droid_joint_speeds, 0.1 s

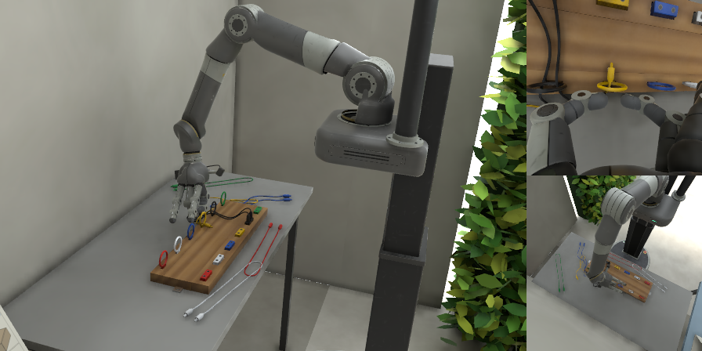R joints 6 67 -1 91 7 44 -126, 553 -6 65, -21 22 -95, 0 98 22, 18, tips 0 -22 158, 30 124 157, 0 20 160, -30 125 157. Torso joints 977. Base. Camera -93 1482 851, 26 -89 -37, -95 -30 6

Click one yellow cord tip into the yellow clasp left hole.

[-0.09, -0.35, 0.02, 0.62, 0.28, -0.85, 0.26, 0.88, 0.000, 0.000, 0.000, 0.000, 0.000, 0.000, 0.000, 0.000, 0.000, 0.000, 0.000, 0.000, -0.001, 0.000, 0.000, 0.00]
